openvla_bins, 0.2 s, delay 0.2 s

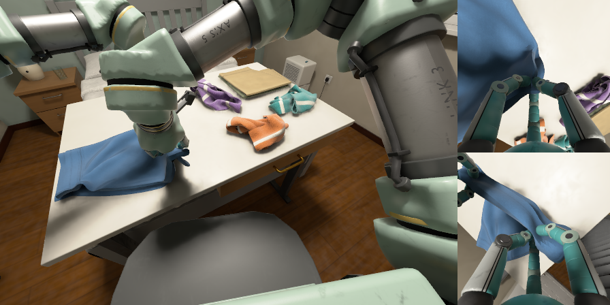R -158 -16 430, -22 28 93, 41 89 -17, 2, tips 0 -6 146, 16 4 145, -4 3 147. L -241 -142 543, -12 49 87, -45 -80 39, 7, tips 0 4 147, 10 -8 146, -15 -8 145. Base. Head -8 48. Camera 1260, 0 -67 -75

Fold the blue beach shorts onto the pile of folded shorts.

129 128 128 129 129 130 62 128 128 128 128 128 128 128 128 128 129 128 128 128 128 128 55 128 128 128 128 128 128 128 128 128 120 152 128 128 128
